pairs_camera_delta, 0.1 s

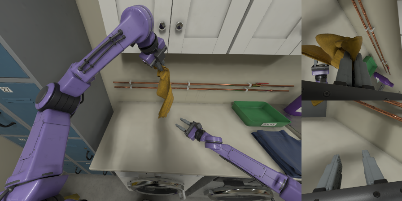R 192 147 663, -61 -33 72, 65 -74 20, 40. L 48 -156 463, 40 26 88, 63 -78 -5, 8. Base. Head 11 40. Camera 674, 0 -77 -64

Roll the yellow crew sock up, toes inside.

R: position x=+0 y=+0 z=+0 | L: position x=+0 y=+0 z=+0 rotation rx=-0.1 ry=+0.2 rz=-0.3 grip=-2 | base forward=+0 left=+0 turn_left=+0.0
